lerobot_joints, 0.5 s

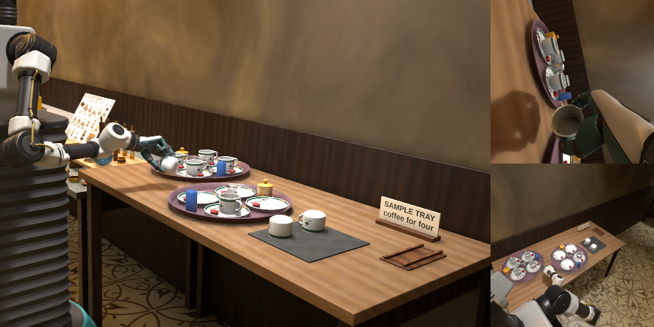R joints -28 28 121 -23 -29 10, 396 -357 891, 53 -48 -70, 84 41 35, 58, tips 15 11 124, 23 84 125, 6 83 125, -10 42 56, -22 42 51. Torso joints 369. Base. Camera -704 -1878 1320, 68 70 -22, 72 -69 5
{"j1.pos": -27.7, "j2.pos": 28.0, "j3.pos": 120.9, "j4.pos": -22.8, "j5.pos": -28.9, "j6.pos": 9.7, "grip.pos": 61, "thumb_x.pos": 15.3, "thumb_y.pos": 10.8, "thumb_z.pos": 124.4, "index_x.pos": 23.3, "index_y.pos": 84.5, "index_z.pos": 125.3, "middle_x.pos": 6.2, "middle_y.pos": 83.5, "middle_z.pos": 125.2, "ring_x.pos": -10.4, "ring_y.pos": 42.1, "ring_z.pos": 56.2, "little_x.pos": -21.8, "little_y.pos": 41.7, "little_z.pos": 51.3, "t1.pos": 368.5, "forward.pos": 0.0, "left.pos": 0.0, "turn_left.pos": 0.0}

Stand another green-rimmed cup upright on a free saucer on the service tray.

{"j1.pos": -28.7, "j2.pos": 30.5, "j3.pos": 120.9, "j4.pos": -46.0, "j5.pos": -35.9, "j6.pos": 49.9, "grip.pos": 45, "thumb_x.pos": 16.2, "thumb_y.pos": 31.1, "thumb_z.pos": 121.7, "index_x.pos": 23.3, "index_y.pos": 72.6, "index_z.pos": 124.5, "middle_x.pos": 6.5, "middle_y.pos": 73.8, "middle_z.pos": 123.0, "ring_x.pos": -10.6, "ring_y.pos": 42.4, "ring_z.pos": 55.9, "little_x.pos": -21.1, "little_y.pos": 40.9, "little_z.pos": 51.9, "t1.pos": 368.5, "forward.pos": 0.0, "left.pos": 0.1, "turn_left.pos": 0.0}
